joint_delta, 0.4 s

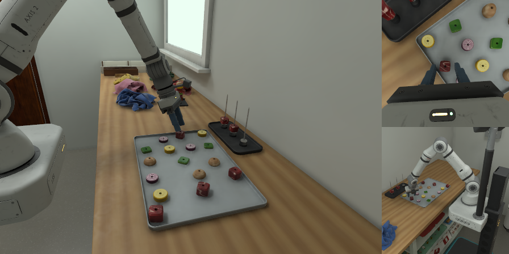R joints -27 35 114 -45 27 -82, 562 171 57, 31 -20 -93, -53 -85 1, 46. Torso joints 543. Base. Camera 334 -575 412, 31 85 -42, 94 -33 4

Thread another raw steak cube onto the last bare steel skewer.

R497519483507520550500
